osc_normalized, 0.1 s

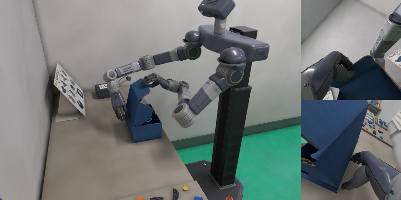R 558 -86 84, -20 -8 -98, 1 100 -8, 83, tips 14 -2 125, 21 96 126, 4 96 126, -13 96 121, -27 95 107. L 447 -56 265, 95 -1 -30, -30 4 -95, 0, tips 15 -42 123, 20 -54 124, 4 -54 125, -12 -54 121, -28 -64 109. Base. Camera 747 1167 816, -24 -86 -46, -96 28 -2

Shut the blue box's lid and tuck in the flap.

[-0.004, 0.000, 0.013, -0.074, 0.000, -0.013, -0.73, 0.000, 0.000, 0.000, 0.000, 0.000, 0.000, 0.000, 0.000, 0.000, 0.000, 0.000, 0.000, 0.000, 0.000, 0.000, -0.021, -0.003, -0.041, -0.002, -0.051, -0.004, 1.00, 0.000, 0.000, 0.000, 0.000, 0.000, 0.000, 0.000, 0.000, 0.000, 0.000, 0.000, 0.000, 0.000, 0.000, 0.000, 0.000, 0.000, 0.000]
